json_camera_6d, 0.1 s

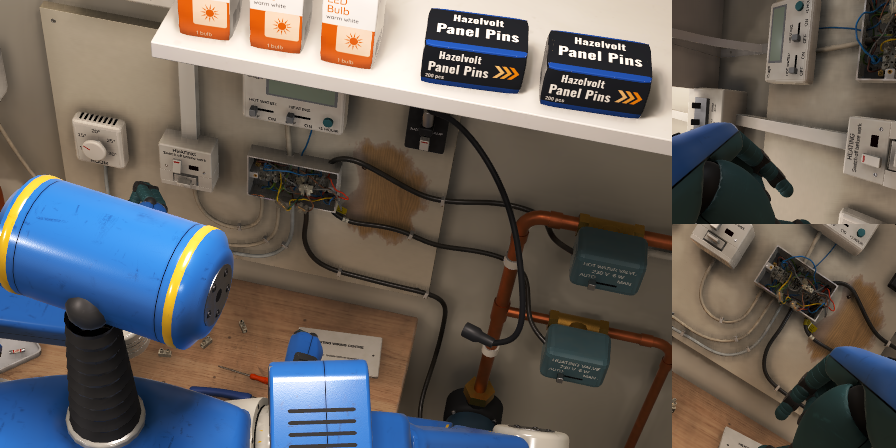R -62 210 1727, -10 18 98, 30 -93 20, 16, tips 15 25 124, 15 68 125, 6 44 74. L -297 -35 1640, -38 -46 80, -49 83 25, 14, tips 15 -26 124, 15 -68 126, 6 -43 74. Camera 1515, 6 -70 -71
{"right": {"position": [-0.062, 0.210, 1.727], "rotation": [-0.947, -0.319, -0.038, 0.305, -0.930, 0.204], "gripper": 0.016, "thumb": [0.015, 0.025, 0.124], "index": [0.015, 0.068, 0.125], "middle": [0.006, 0.044, 0.074]}, "left": {"position": [-0.297, -0.035, 1.640], "rotation": [0.780, 0.299, 0.549, -0.493, 0.835, 0.246], "gripper": 0.014, "thumb": [0.015, -0.026, 0.124], "index": [0.015, -0.068, 0.126], "middle": [0.006, -0.043, 0.074]}}

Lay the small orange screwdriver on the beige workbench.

{"right": {"position": [-0.060, 0.210, 1.722], "rotation": [-0.949, -0.312, -0.037, 0.301, -0.936, 0.181], "gripper": 0.016, "thumb": [0.015, 0.025, 0.124], "index": [0.015, 0.068, 0.125], "middle": [0.006, 0.044, 0.075]}, "left": {"position": [-0.299, -0.032, 1.640], "rotation": [0.780, 0.299, 0.550, -0.493, 0.835, 0.245], "gripper": 0.014, "thumb": [0.015, -0.026, 0.124], "index": [0.015, -0.067, 0.126], "middle": [0.006, -0.043, 0.074]}}
